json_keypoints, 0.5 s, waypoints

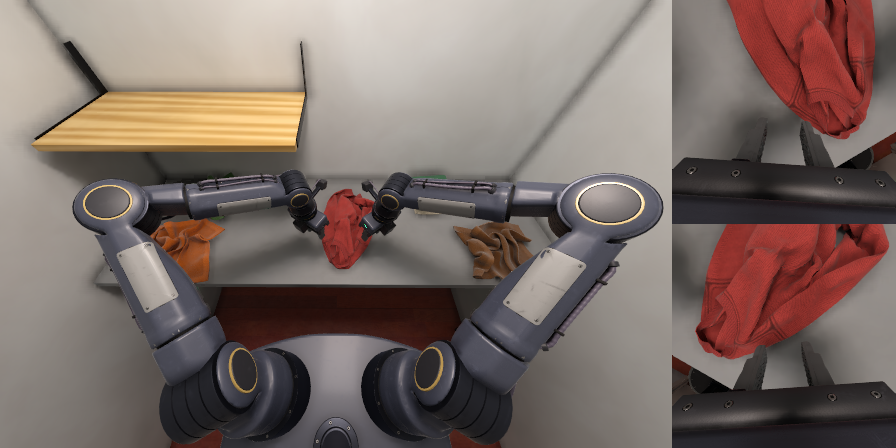R 462 -111 887, 16 13 -98, 60 -80 -1, 40. L 469 64 888, 16 -14 -98, -62 -79 2, 38. Base. Head 0 52. Camera 48 0 1469, 61 0 -79, 0 -100 0
{"right": {"points": [442.7, -127.3, 1004.4, 444.4, -87.1, 887.4, 480.5, -135.6, 886.9]}, "left": {"points": [449.8, 81.5, 1005.3, 450.8, 41.4, 888.5, 486.8, 87.3, 887.6]}, "base": [0.0, 0.0, 0.000], "head": [0.000, 0.908]}

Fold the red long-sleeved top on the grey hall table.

{"right": {"points": [441.3, -129.7, 1003.0, 455.8, -91.2, 886.6, 472.5, -146.1, 884.7]}, "left": {"points": [456.5, 65.0, 998.3, 468.2, 24.9, 882.1, 487.1, 80.0, 879.6]}, "base": [0.0, -0.1, 0.000], "head": [0.002, 0.906]}
